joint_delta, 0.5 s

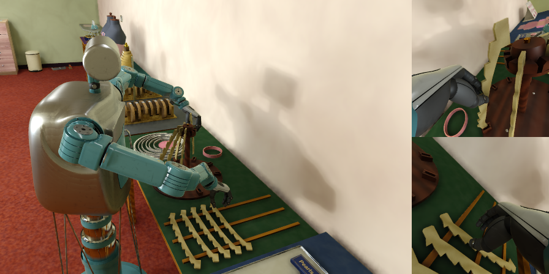R joints 74 7 -108 72 -145 48 -105, 530 28 78, -1 0 -100, 94 34 -1, 32, tips 15 23 125, 21 70 125, 4 70 125. L joints 14 90 -30 88 135 -42 -37, 427 469 234, -6 -37 -93, -97 25 -4, 3, tips 15 -38 125, 21 -56 125, 4 -56 125. Torso joints 340. Base. Camera 341 -1077 950, 9 89 -44, 100 -8 4

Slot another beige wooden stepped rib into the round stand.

R467477490441474467505501t500500500m500500500 L497471496482484503487497t500496499i500502499m500502500 B500500500
